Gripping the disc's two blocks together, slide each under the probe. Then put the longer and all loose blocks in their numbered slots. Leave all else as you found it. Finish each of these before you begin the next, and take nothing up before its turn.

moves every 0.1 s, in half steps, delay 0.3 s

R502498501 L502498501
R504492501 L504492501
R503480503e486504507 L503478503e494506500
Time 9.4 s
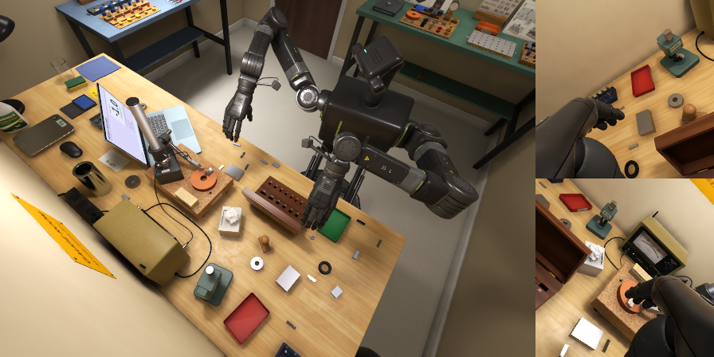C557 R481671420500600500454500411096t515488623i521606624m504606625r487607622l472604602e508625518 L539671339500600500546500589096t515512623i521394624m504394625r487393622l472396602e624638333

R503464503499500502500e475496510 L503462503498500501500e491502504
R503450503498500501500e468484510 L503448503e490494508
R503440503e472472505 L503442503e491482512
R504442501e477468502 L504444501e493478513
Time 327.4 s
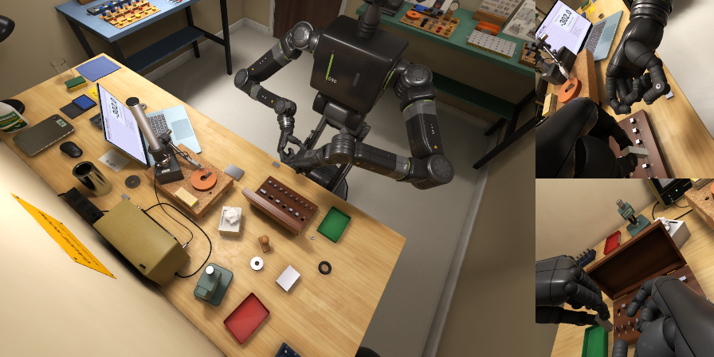C557 R535689399567531433426528439017t517525607i517570607m506543574r491540566l479539559e479685511 L539688386505600497588494453000t515462624i517443625m507455562r490457555l478459551e632655364

R480522527522490536500 L504522465498460497500
R482524526523490535500 L504522465499460496500
R482526526525490537500 L504524465499460496500
R483528525525490537500e488478474 L505524464499460496500
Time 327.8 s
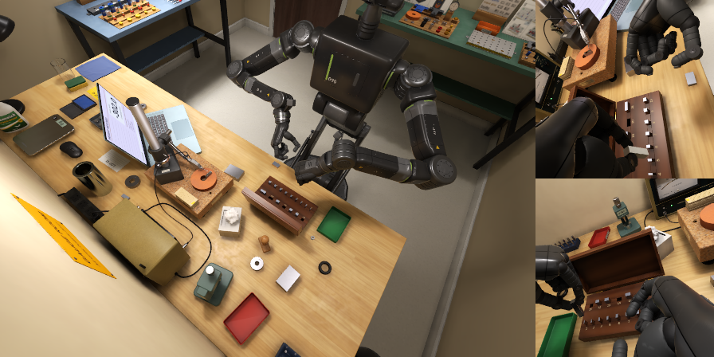C557 R529693406560558445424519437017t517524607i517570607m506543574r491540566l479539559e472676510 L540694377509600500598491482000t515462624i517443625m507455562r490457555l478459551e635656364

R485528524522488536500 L504524465499460496500
R485530524522490536500 L503524463499460496500
R487530522522490536500 L504524465498460497500
R487532522523490535500 L505524466498460497500
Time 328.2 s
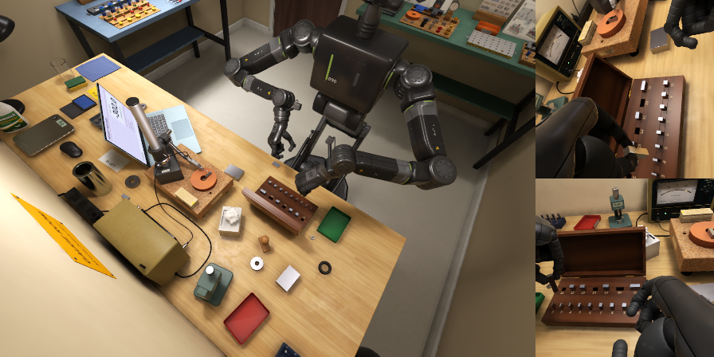C557 R525699411549576457425512435017t517524607i517570607m506543574r491540566l479539559e469672506 L540698371512599502599488505000t515462624i517443625m507455562r490457555l478459551e636657365

R488534521525490537500 L503526468499460496500e493506500
R489534523523490535500 L503528468499460496500e488506501
R490534520522490536500 L503528468499460496500t502490497
R490536520523490538500e509500458 L503528470498460497500
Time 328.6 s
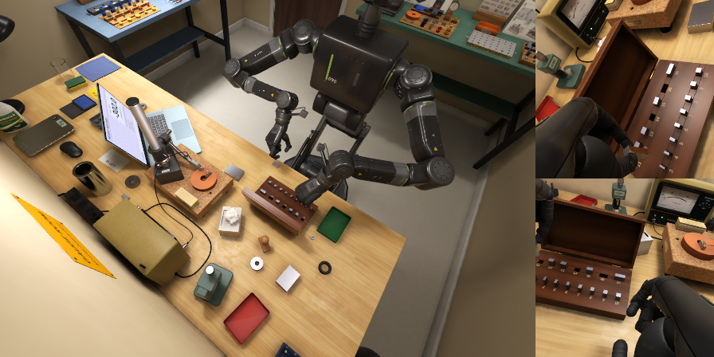C557 R521706417529593475428504431017t517524607i517570607m506543574r491540566l479539559e469670501 L541704363514599505592485535000t515462624i517443625m507455562r490457555l478459551e636659366

R491540519523490538500 L503530473499460496500
R493540518522490536500 L502532476499462496500
R495540516523490535500 L503532480499462496500
R497534512520492530500 L502528486498470497500
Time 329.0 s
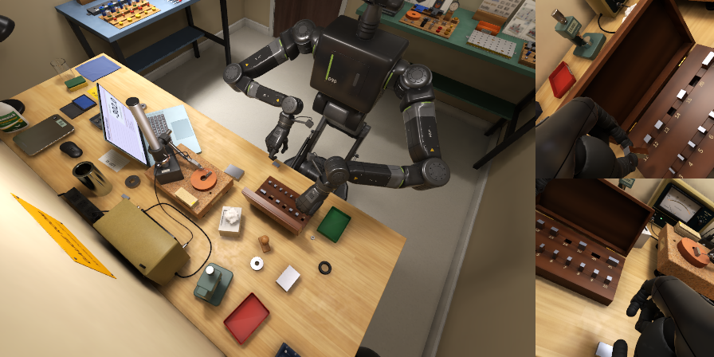C557 R518713421510599490432499427017t517524607i517570607m506543574r491540566l479539559e471671494 L542709357514599509581483556000t515462624i517443625m507455562r490457555l478459551e633661366

R499526508514494522500 L502520493498478497500
R501516504508496514500 L502512496499486498500
R500506503
hold
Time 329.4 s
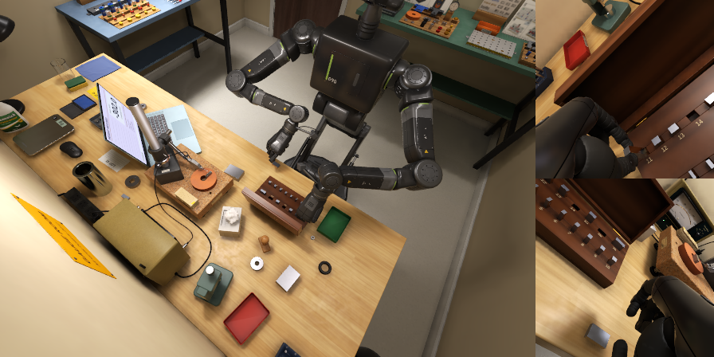C557 R516722425484598507438495421017t517524607i517570607m506543574r491540566l479539559e474673486 L542716352514598513562481576000t516462624i517443625m507455562r490457555l478459551e630664367

L500496503
hold
hold
hold
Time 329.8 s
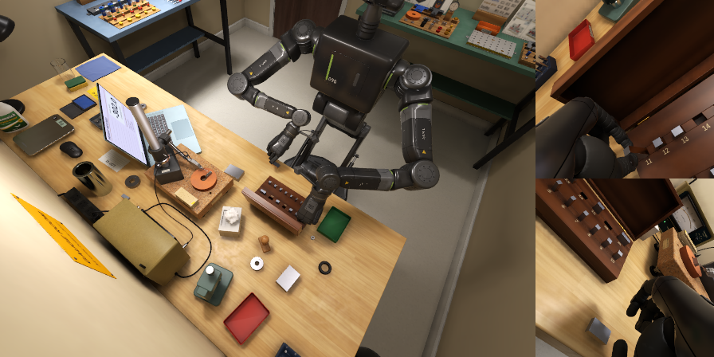C557 R515724425477597510440494420017t517524607i517570607m506543574r491540566l479539559e475674484 L542718352514598513557481580000t516462624i517443625m507455562r490457555l478459551e629665368

hold
hold
L500496503
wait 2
R501510502 L501500502498498501500
R501524502e503504500 L503502500
R501538502e504510502 L504504502498496504500
R501542502e508512504 L504502502498496504500
R501542504e508516507 L502502503
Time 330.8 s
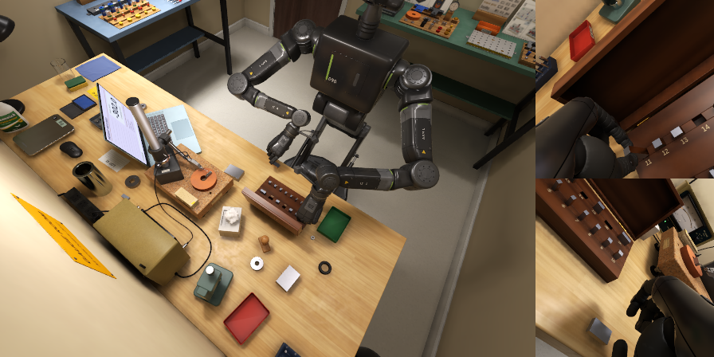C557 R515725425478597510440494420017t517524607i517570607m506543574r491540566l479539559e475674484 L542718352514598513556481580000t516462624i517443625m507455562r490457555l478459551e629665368

R500532503e508512507
R500524503e505510504 L501500502
R501514502498500501500e504504502 L502500499
R501508502 L502502496
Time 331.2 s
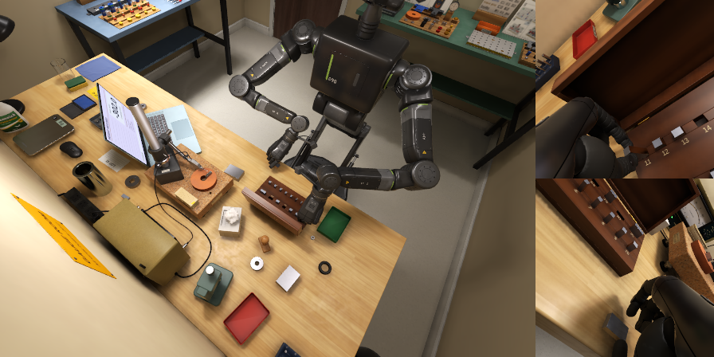C557 R515734425477597510440494420017t517524607i517570607m506543574r491540566l479539559e477676485 L542719352512599512555483582000t516462624i517443625m507455562r490457555l478459551e630666368

Rt500503500i500497500 L504502495
Rt501504500i500495500 L501502494
Rt501504501 L499502496499500498500
Ri501495500 L497500500491502494500
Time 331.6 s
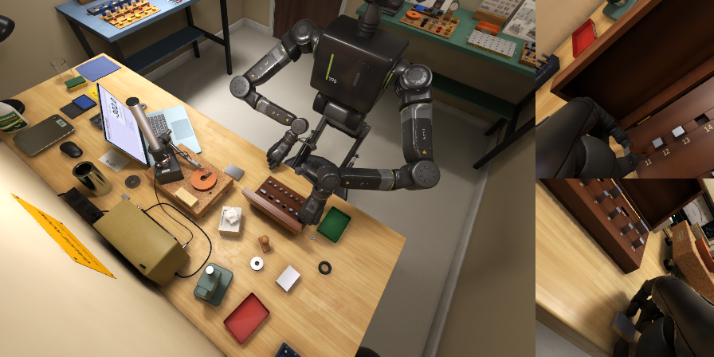C557 R516736425477597510440494420017t516525606i517570607m506543574r491540566l479539559e477677485 L543719351512599512555483582000t516462624i517443625m507455562r490457555l478459551e630666368

Ri501495500 L496498505482504489500
Rt502502501i501495500 L494498512476504485500
Rt501503500i500495500 L494500512472504483500
Rt502504500i499500500 L494500512472502486500
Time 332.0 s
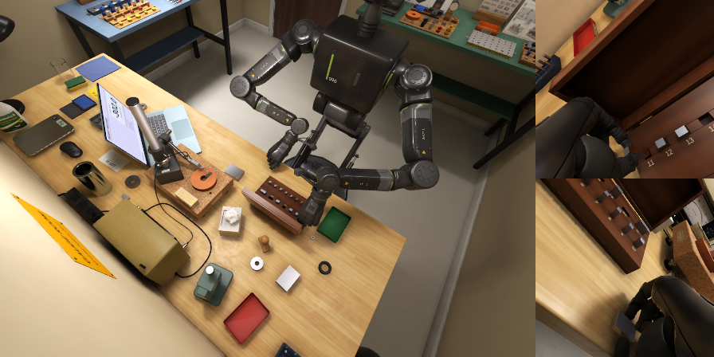C557 R516736425477597510440494420011t516527606i518564608m507543574r491540566l479539559e477677485 L543720351514599509555485582000t516462624i517443625m507455562r490457555l478459551e629666368

Rt501501500i500499499 L497500512472502489500
Rt501502499i501497498m500500498r500500498l500501498 L497502512474502492500
R498502501t501504498i501493497m500500497r500500497l501500497 L499504508480502493500e481500502
R498498501t501504499m500500497l501501497 L499502506486500495500
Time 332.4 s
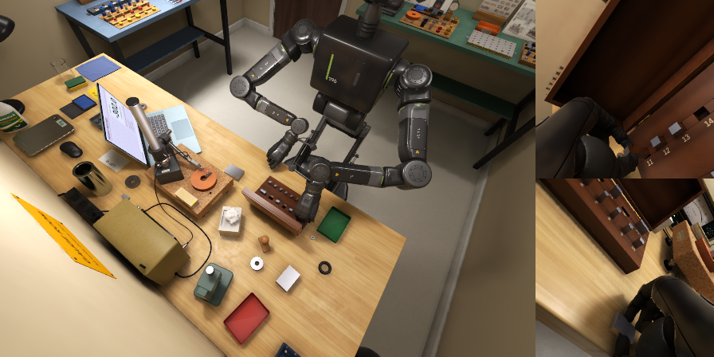C557 R516736425477597510440494420008t516530606i518562608m507543574r491540566l479539559e477677485 L542720352524597491556494583000t516462624i517443625m507455562r490457555l478459551e624667369

R498492501i501494498m500500497r500500497l501501497 L500500503
R498486501i501493497m500500497r500500497
R500478500t500502498i501494497m500500497l500500498
R501462502t500500499i501496499m500500497r499500497l500500498
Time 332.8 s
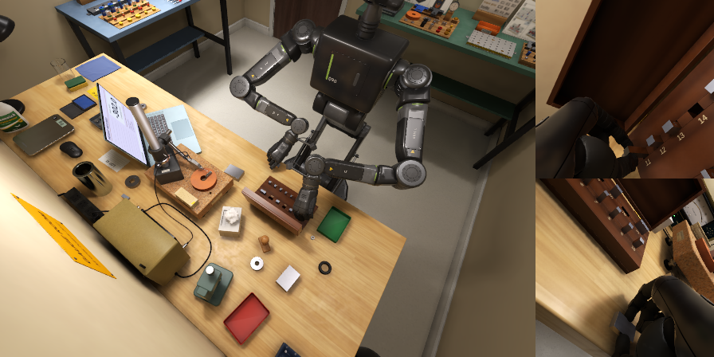C557 R516736425477597510440494420007t517531606i518562608m507543571r491540563l479539556e477677485 L542721353528594478557502582000t516463624i517443625m507455562r490457555l478459551e620667369

R501448502t499499499i500497499m500500497r499501498l500501498
R501448502m500501498l500501499
R500458500m500501500r500502500
R501476502t500503499i501496499l500500501e494488492
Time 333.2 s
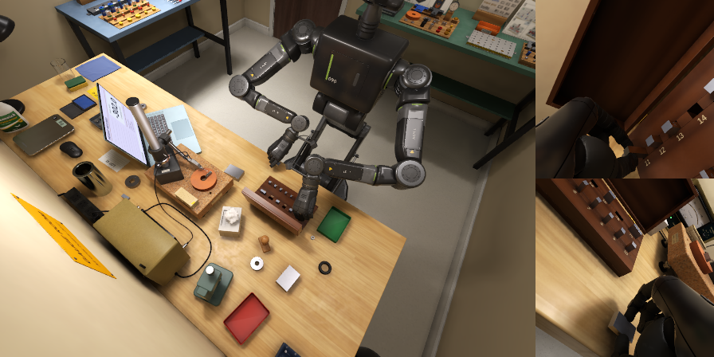C557 R515731425477597510440494420007t517530606i518561608m507544567r490540559l479540553e477676485 L542721353528594478556502583000t516463624i517443625m507455562r490457555l478459551e620667369

hold
hold
hold
L501500504497500500500
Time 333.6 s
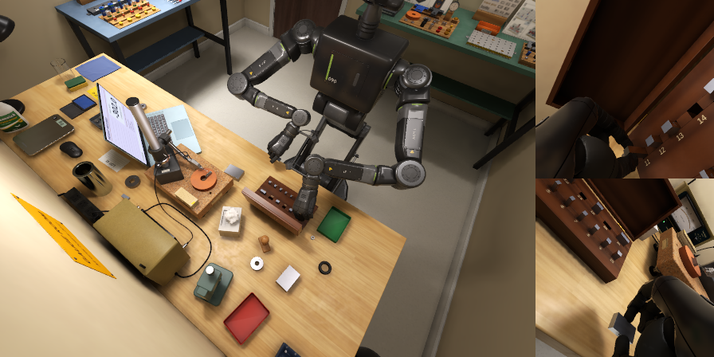C557 R515724425477597510440494420008t517529606i518561608m507544566r490542559l479541553e475673484 L542721353528594478556502583000t516463624i517443625m507455562r490457555l478459551e620667369

L499502506496500498500
L500508507496500498500
L501510504t502493498i501508497
L502508503499500498500t500498499i500503499
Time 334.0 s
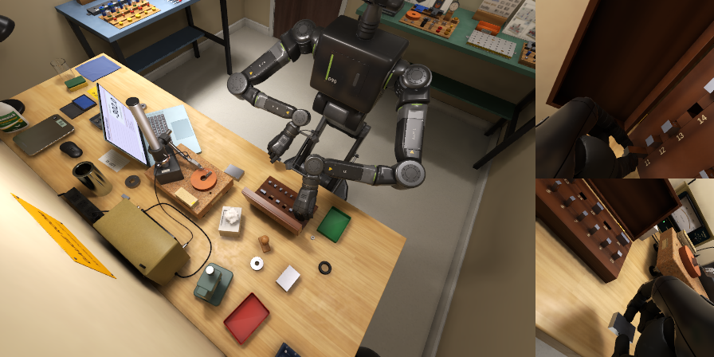C557 R515724425477597510440494420007t517530607i518561609m507545566r490542559l478541554e475673484 L542721353528594478556503583000t516463624i517443625m507455562r490457555l478459551e620667369

L501502502t500501500i500499500
Lt500501500i500499500
Lt500501500i500498500
Lt500502500i500498500
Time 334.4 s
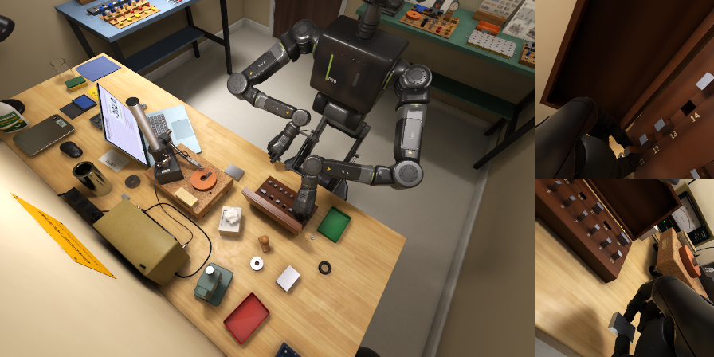C557 R515724425477597510440494420007t517530607i518561609m507545566r490542559l478541554e475673484 L542723354529593476556503583000t516464624i517443625m507455562r490457555l478459551e619668370

Li500498500
Lt500502500m500500502r500501502l500500502
Li499499500m500501507r500504504l500501504
Lt500502500i499499500m500501505r500501505l500501502
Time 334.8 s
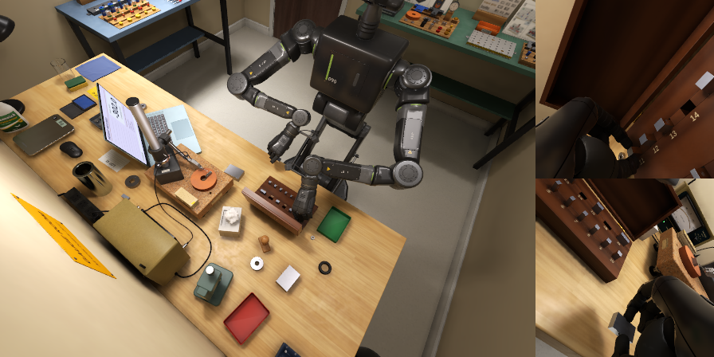C557 R515724425477597510440494420007t517530607i518561609m507545566r490542559l478541554e475673484 L542723353529593476556503582003t516466624i517441625m507455562r490457555l478459551e619668370

Li499499500m500502505r500501503l501502503
Lm500502504r499499504l501501503
Ll501501503
Lm499500502r500500503l501501502
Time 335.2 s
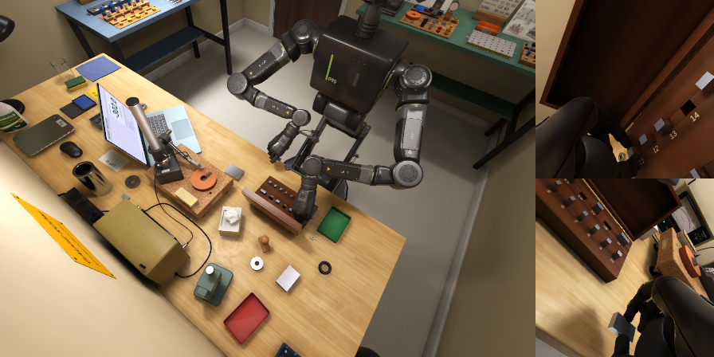C557 R515724425477597510440494420007t517530607i518561609m507545566r490542559l478541554e475673484 L542723353529593476556503582005t516468624i516439625m507456568r490459560l478460554e619668370

L501496502m499499502l500500502
Lr500500502
L501492502r500500502
L501482502m500499501r500501501
R501496502 L501470502500502500500t499503500i499497500m500499501r500501501
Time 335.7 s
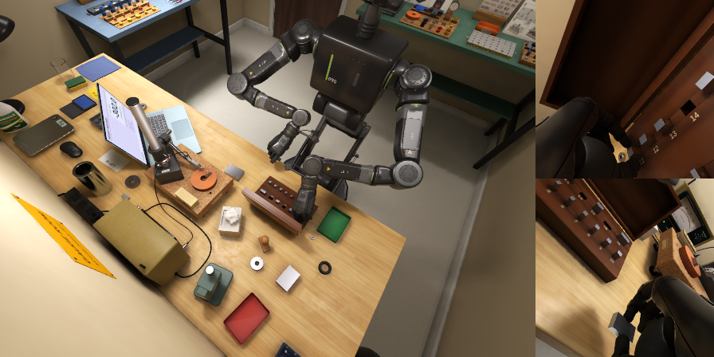C557 R515724425477597510440494420007t517530607i518561609m507545566r490542559l478541554e475673484 L542723354529593476556503582005t516468624i516438625m506458572r490459564l479461558e619668370

R501492502496502495500 L499462506503508500500m500499501
R502484499493504490500 L500460510504518499500i500498500
R502474499488506481500 L500458517507528500500t500501500i500499500
R502466496483506473500 L501460522508536501500
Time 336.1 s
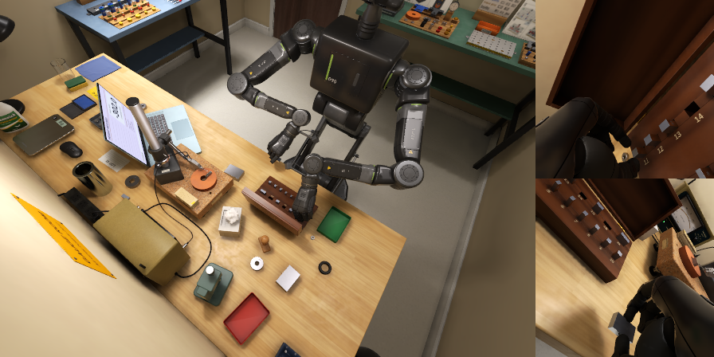C557 R515724425477597510440494420007t517530607i518561609m507545566r490542559l478541554e475673484 L542720354529593476557503582007t515469624i515438625m506457574r490460566l478461559e619667370

R502460493479508468500 L499460526510540500500e535468484
R504460489478510467500 L499460528510542500500
R508462487479510465500 L499462528512540499500
R509462486479508465500e485488541 L500462530512540499500
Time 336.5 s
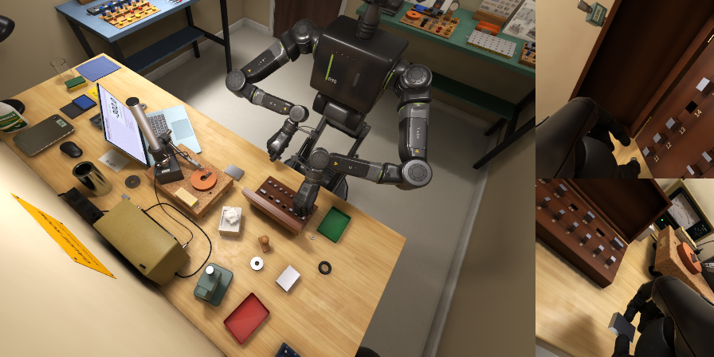C557 R516720424488599503437495423007t517530607i518561609m507545566r490542559l478541554e473672488 L541713356525594476570500572010t515471624i515436625m506456574r490460566l478461559e624664367

R509464486478508467500e486488538 L500462530512540499500
R511464484478510467500e489492538 L499462533511542502500
R512468486478510467500e493498538 L499466533513540500500
R512466483478508467500 L497464532513540500500
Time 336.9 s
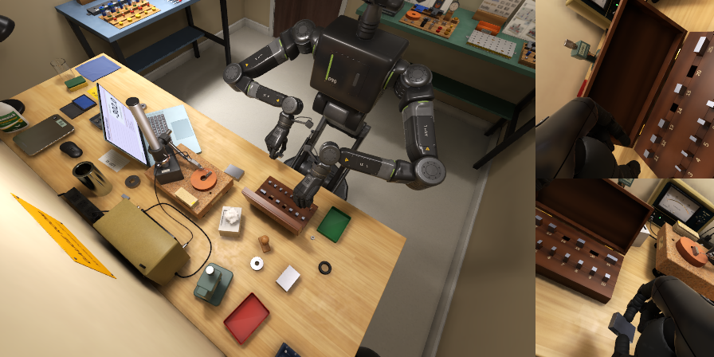C557 R518713421511599489431499427007t517530607i518561609m507545566r490542559l478541554e470670496 L541706361519595476587495550010t515471624i515436625m506456574r490460566l478461559e629658365

R514470482478508467500 L498466531512540499500
R513470480478510467500 L498466531510540500500
R516472481477510465500 L499466533510542500500
R514472482477510465500 L499464533512542499500
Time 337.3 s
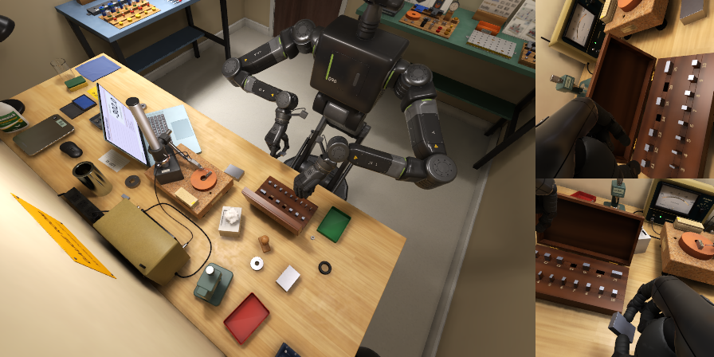C557 R520707418528593475428504431007t517530607i518561609m507545566r490542559l478541554e468669503 L540700367514597479596493527010t515471624i515436625m506456574r490460566l478461559e634653363

R516474481478508467500 L498466534512540499500
R516474478478508467500e507512520 L497466532513540500500
R518476477478510467500 L497468532513540500500
R519478478478510467500 L498466531510540500500
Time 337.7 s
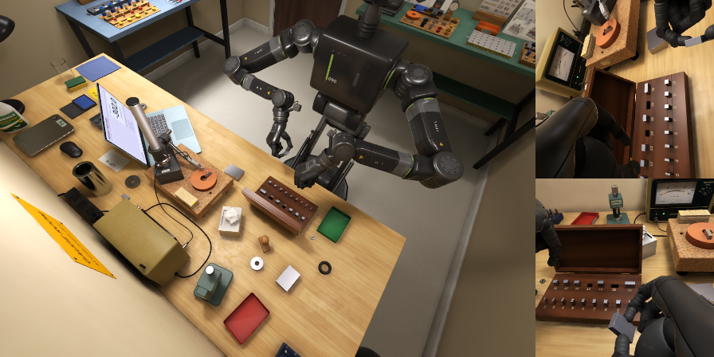C557 R524700413548577458425511435007t517530607i518561609m507545566r490542559l478541554e469671509 L540693374508598483599491495010t515471624i515436625m506456574r490460566l478461559e635650363

R521478477478510467500 L498466534510540500500
R521480477478508467500 L497466532512540499500
R524482475478508467500 L497468532512540499500
R525486474478510467500 L497468532512542499500
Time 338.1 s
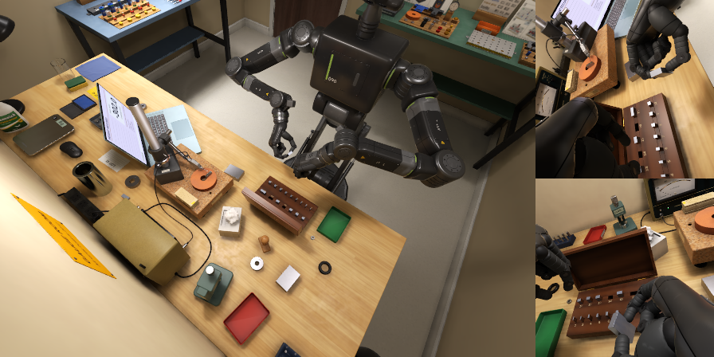C557 R528695407560557444424519437007t517530607i518561609m507545566r490542559l478541554e472675513 L539687380504599489594492468010t515471624i515436625m506456574r490460566l478461559e634647362

R535488464480510470500e546554485 L497468532510542500500
R542492456484508475500t499501499i500495498m500500501e549554469 L498470531510538500500
R543494458 L498476524507528500500
R535498467495502494500 L500484517507520500500
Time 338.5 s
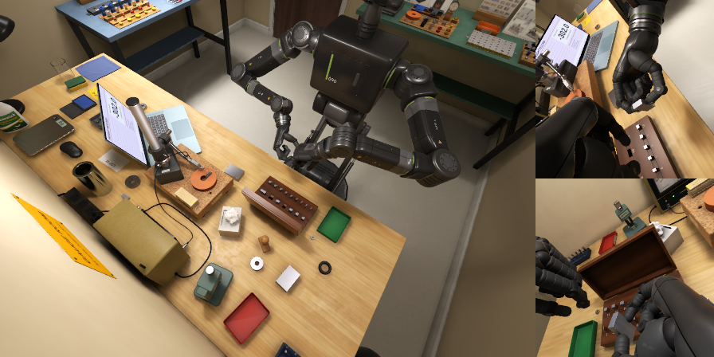C557 R532691403567537435426525438007t517530607i518561609m507545566r490542559l478541554e478683514 L538681386503600494584495446010t515471624i515436625m506456574r490460566l478461559e630646362

R520496483 L500490507
R508498494 L501496504
hold
hold
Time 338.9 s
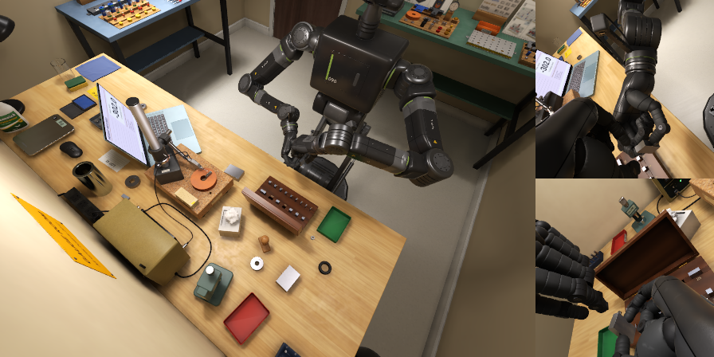C557 R540690394568521429427530439008t516530607i518561609m507545567r490542559l478541554e486692507 L537676392502600500568499427010t515471624i515436625m506456574r490460566l478461559e625646362

hold
hold
hold
L501500502
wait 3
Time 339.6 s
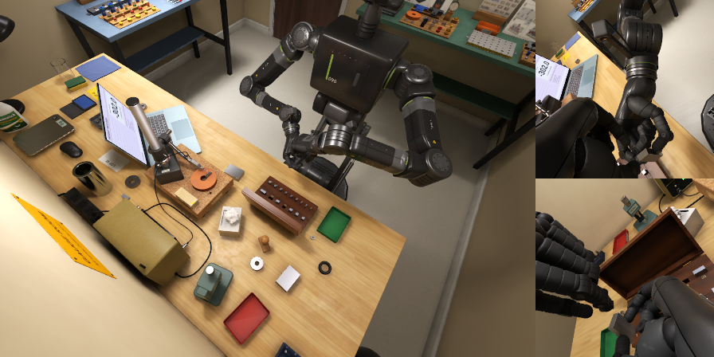C557 R541690393568520429427530439008t516530607i518561609m507545567r490542559l478541554e487693506 L537676392502600501567499426010t515471624i515436625m506456574r490460566l478461559e624646362

L502508503498500501500
L506518505e510502500
L508526507498498501500
L506524505498498501500
L505522504498498501500
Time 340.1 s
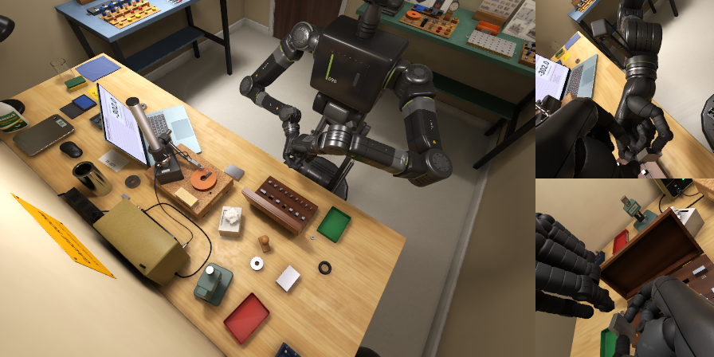C557 R541690393568520429427530439008t516530607i518561609m507545567r490542559l478541554e487693506 L537676392502600501567499426010t515471624i515436625m506456574r490460566l478461559e624646362

L505518504t500498500i500502500
L502510503t500495500i500505500
L502504503
L500502503t500496500i500505500
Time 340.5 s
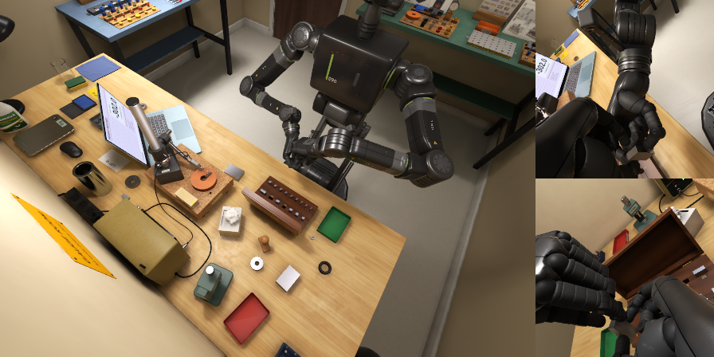C557 R541690393568520429427530439008t516530607i518561609m507545567r490542559l478541554e487693506 L539681393501600500568499427010t515471624i515436625m506456574r490460566l478461559e627648362

Lt500496500i501505500
L501500502t500496500i501505500
L501500502t500496500
Lt500498499i500504499
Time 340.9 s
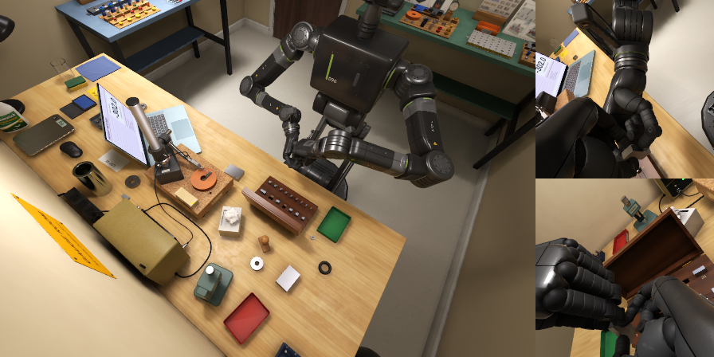C557 R541690393568520429427530439008t516530607i518561609m507545567r490542559l478541554e487693506 L539683393501600500568499427003t515466624i516441626m506456574r490460566l478461559e627649362

Lt501494498i501508497m500500498r500500498l501500499
Lt501490496i502512495m500500497r500500497l501500497
Lt501489496m500500497r500500497
Lt501489496i502511496m500500497r500500497l501500497
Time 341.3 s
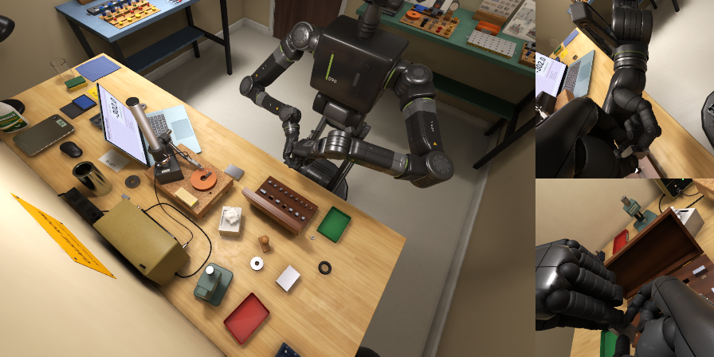C557 R541690393568520429427530439008t516530607i518561609m507545567r490542559l478541554e487693506 L539684393501600500568499427000t515464625i516443626m506456574r490460566l478461559e627649362

Rt500501499i500498499 Lm500500497r500500497
R500498503501500502500t500501500i500499500 Lm500500497r500500497l500500498
Rt500499500i500501500 Lt501490497i502512496m500500497r500500497l500500498
R501498502501498502500t500498500i500502500
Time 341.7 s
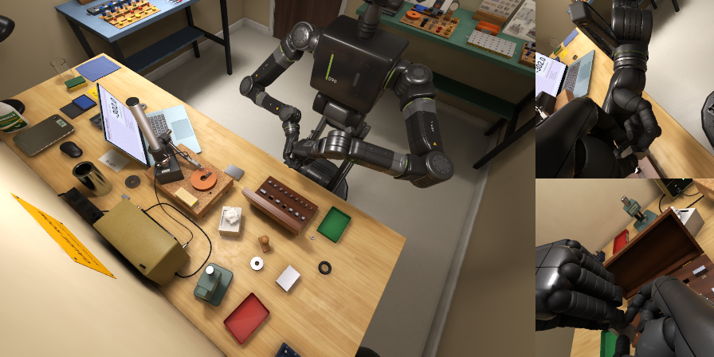C557 R541690393568520429427530439008t516530607i518561609m507545567r490542559l478541554e487693506 L539684393501600500568499427000t515463624i516444625m506456571r490460563l479461556e627649362

R501498502504498502500t500497500i500502499 Lm500500497r500499497l500499498
Rt500496501i500503500
R500498500504498502500t500494500i499508499m500499503r500500502l500500502 Lt501489497m500500497
R500500500502498503500t500496499m500499505l500500503
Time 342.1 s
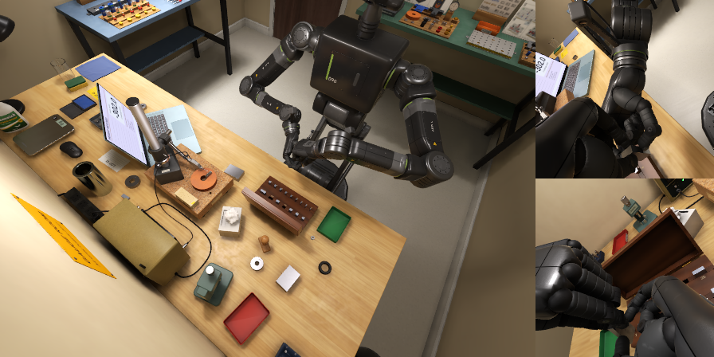C557 R541690393568521430427530439010t516529607i518563609m507545567r490542559l478541554e486692506 L539684393501600500568499427000t515463624i517444626m506456567r490460559l479461553e627649362

Rm500499505 Lm500499498r500499499l500499499
R500498503501500502500t501500500i500501500m500500504r500500502
R494496509t501501500l500500502 L500500500500496500500
R484492519r500500502 L496502498500492500500t502489496r499499499l500499500
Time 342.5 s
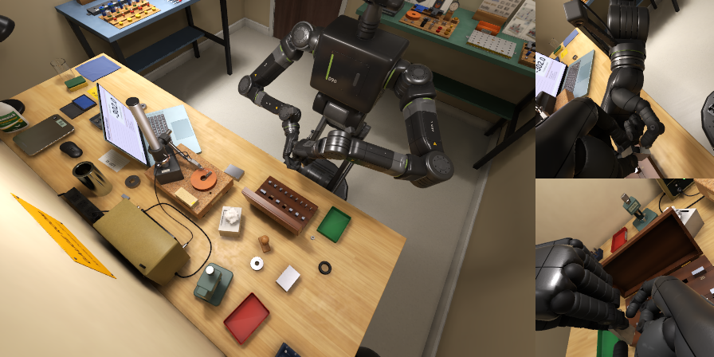C557 R541690393568524431427530439019t516523607i517570608m507544570r490542561l478541555e485691505 L539684393501600500568499427000t515464624i517445626m506456564r490459557l479460552e627649362

R468488534502500503500t500503500i500498500r500498504l501498503 L488508494499482498500
R451484549508500507500t500503499i500497499r500498503l501498501e453450545 L478512491498472497500
R434482562515502514500t500501500i500498500r500499502l501499501e439428552 L474518489496464495500
R420482570523502518500i500499500e434408559 L472518486496460495500
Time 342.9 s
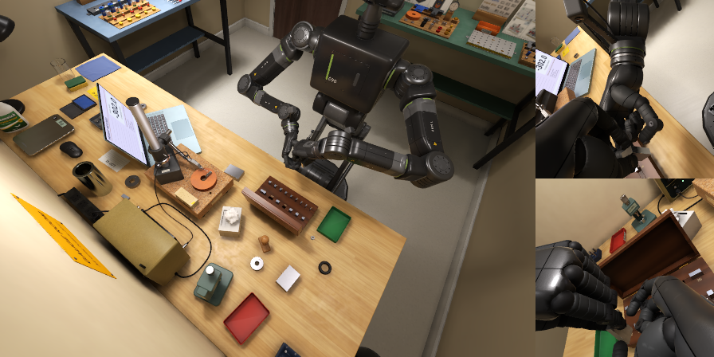C557 R540690394568525431427530439019t517523607i517571608m507543574r490542562l478541557e484690506 L539684393501600500569499428000t515463624i517445626m506455563r490458556l478459551e628649362

R410482574527502523500t500502499i500497499m500500499r500500499l500500499e439398565 L474520485496460495500
R406484575528502524500t500499500i500499500m500500501r500500501l500500501e448392571 L472520483498460497500
R407486576529504526500t500502499i500497499m499500500r500500499l500500499e462394573 L474522485496460495500
R406486575531504525500t501501501i500500501m500500501r500500501l500500501 L474520485496458495500
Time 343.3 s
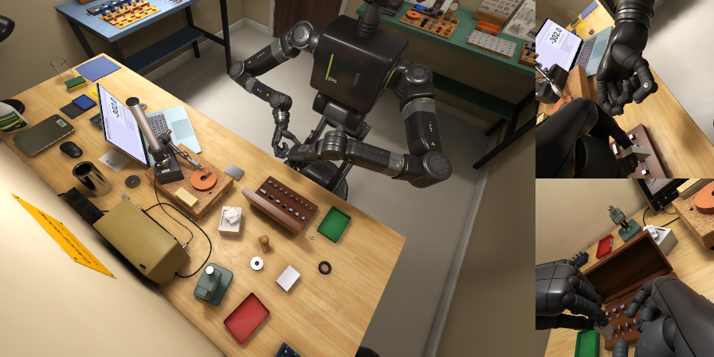C557 R527687405565536433424530443016t517525606i517568608m507544574r490540566l479539559e474678516 L534688391505600499584495446000t515463624i517444626m506455563r490458556l478458551e626650363

R406484575531502525500t500502500i500499500m500500499r499500500l500500499 L474520485496458495500
R408486574531502525500t500500501i500501501m500500501r500500501l500500501 L474522485498458497500
R408486574529502526500i500501500 L474524485496460495500
R408488571528504524500m500500501 L475522483496460495500
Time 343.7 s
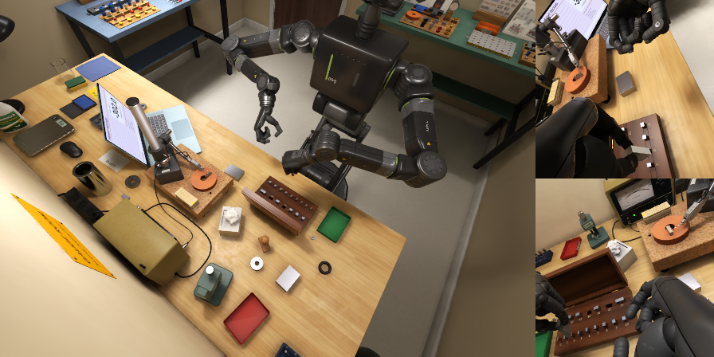C557 R511685418557556440419528449013t517526606i517566607m506543574r490540565l479539559e466657530 L529692388508600499594492467000t515463624i517444626m506455563r490458556l478458551e622650363

R408488571528504524500 L475524483496460495500
R406488572531504525500 L475524483498458497500
R406488572531502525500 L476524485496458495500
R407488569529502526500 L476524485496460495500e464504509
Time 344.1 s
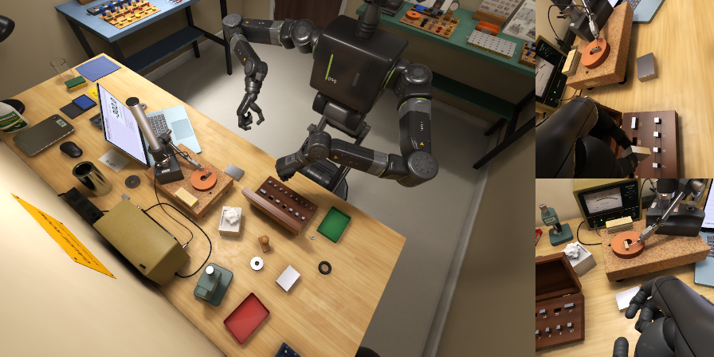C557 R490684435543577453413523457013t517527607i517567608m506543575r490540566l478539560e467642544 L523697384512599500599488498000t515463624i517444626m506455563r490458556l478458551e617652364

R408490571529504526500 L476526485496460495500
R408490571529504526500 L478526484495458496500
R408490571531504525500 L479528485496458495500
R407490569531504525500 L479528485496458495500
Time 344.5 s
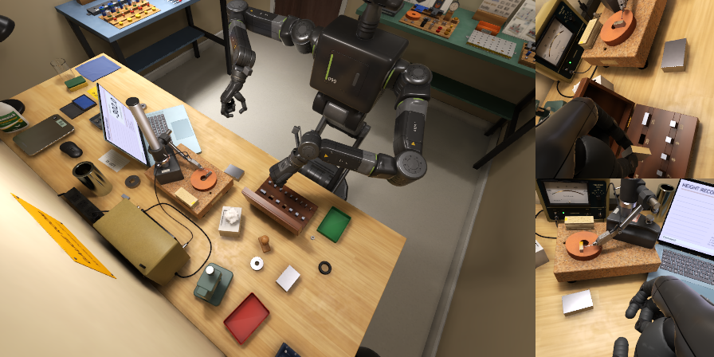C557 R470682450529591469409517463013t517527607i517567608m506543575r490540566l478539560e471633553 L518702381516599502595484526000t515463624i517444626m506455563r490458556l478458551e610653366

R407492569529504526500 L479528485496460495500
R407492569529504526500 L480528487496460495500
R408492571529504526500 L484530489496460495500t503489497r500499500
R411492568528504524500 L488532491498460497500
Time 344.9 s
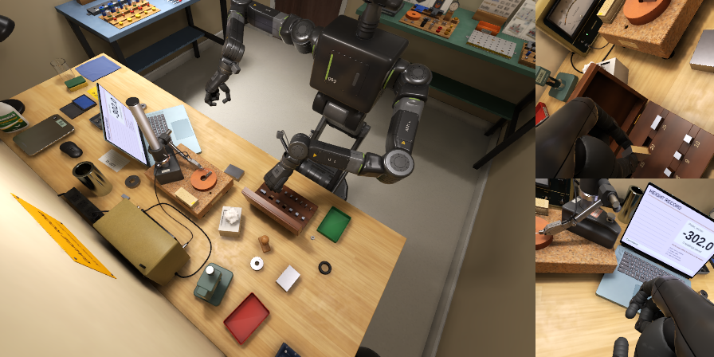C557 R452681465513598488406509468013t517527607i517567608m506543575r490540566l478539560e474628558 L514708378518598505584482551000t515463624i517444626m506455563r490458556l478458551e603656369

R424492559525502521500 L492528493498466497500
R445494543519502516500 L496520495498476497500
R469494525511502512500 L498512497499486498500
R488496511
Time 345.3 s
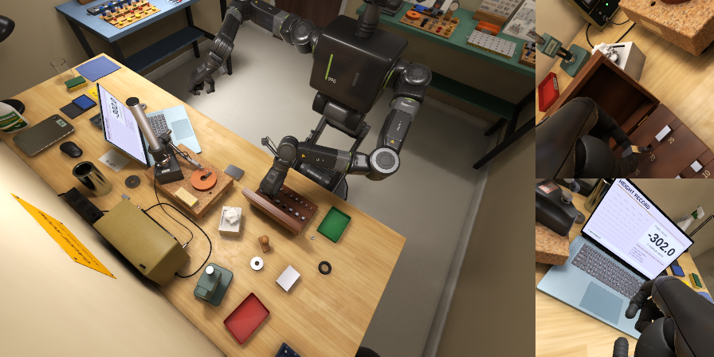C557 R435680478499600505404500471013t517527607i517567608m506543575r490540566l478539560e476625560 L510713377520598507569481570000t516463624i517444626m506455563r490457556l478458551e595659373

hold
L503496500
hold
hold
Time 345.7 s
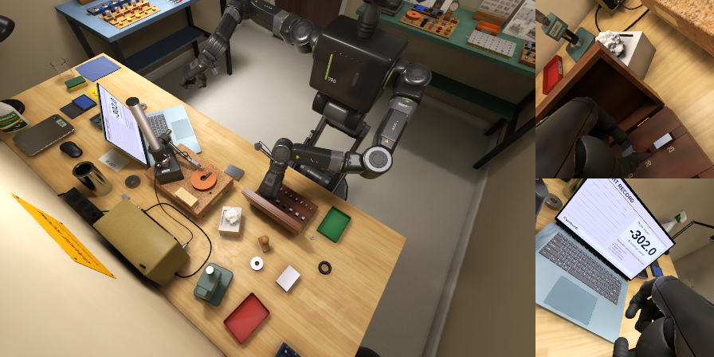C557 R424680486489598516404494472013t517527607i517567608m506543575r490540566l478539560e477625561 L509717376520598510557481580000t516463624i517444626m506455563r490457556l478458551e592661376

hold
R503498498
hold
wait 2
L503500498498498501500
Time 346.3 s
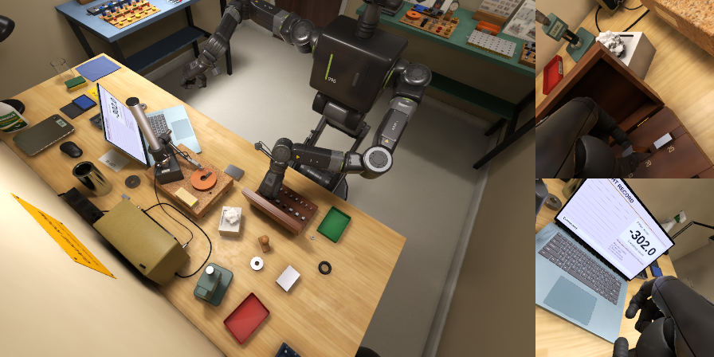C557 R424680486489598516404494472013t517527607i517567608m506543575r490540566l478539560e477625561 L509717376520598509557481580000t516463624i517444626m506455563r490457556l478458551e592660376

L506502498
L506504498
L506502498e500494497
L504500499
hold
L503500500
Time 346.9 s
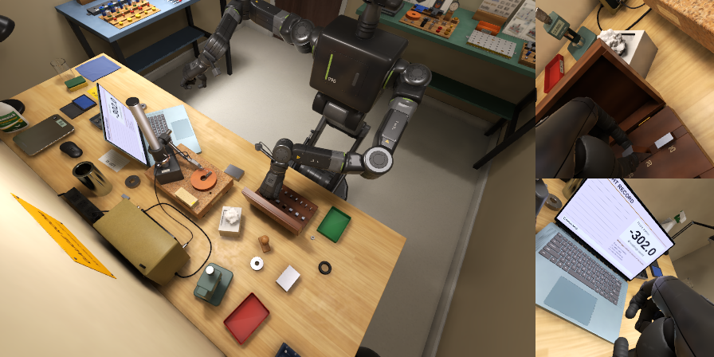C557 R424680486489598516404494472013t517527607i517567608m506543575r490540566l478539560e477625561 L509718375519598509556482581000t516463624i517444626m506455563r490457556l478458551e593661375

L505502496
L504502495
L505502494
L504502495
